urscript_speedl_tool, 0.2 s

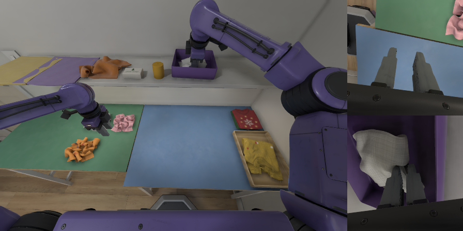R 95 258 528, 4 88 47, -8 47 -88, 11. L -308 454 291, 0 100 0, 0 0 100, 28. Base. Head 0 50. Camera 715, 0 77 64, 100 0 0

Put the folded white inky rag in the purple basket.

speedl(in_tool([0.000, 0.003, 0.004, 0.00, 0.00, 0.00]), a=5) # right
rq_move(195) # right
speedl(in_tool([0.000, 0.000, 0.000, 0.00, 0.00, 0.00]), a=5) # left
rq_move(178) # left
set_base([0.000, 0.000, 0.00])
set_head([0.00, 0.00])
